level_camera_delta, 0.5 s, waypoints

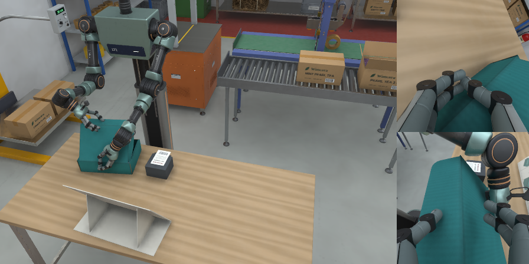R -575 1047 1423, 73 67 -12, -11 -5 -99, 65, tips 0 -41 146, 12 40 146, -12 40 146. L -573 1227 1279, -63 76 -15, -66 -42 62, 0, tips 0 4 145, 12 -4 147, -12 -4 147. Base. Camera 1297, -2 62 78, 100 4 0

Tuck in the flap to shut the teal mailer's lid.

R500512504500501500501t500500500i500500500m500500500 L500506504499501499500t500499500i500502499m500502499 B500499500
